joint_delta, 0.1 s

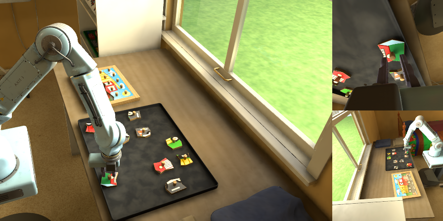R joints 5 38 -25 123 30 30 42, 443 -171 809, 0 0 -100, -94 33 0, 25. Torso joints 469. Base. Camera 254 -912 1689, 37 70 -61, 91 -41 7

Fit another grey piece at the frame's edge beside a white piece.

R511510512503517484495500 B500500500
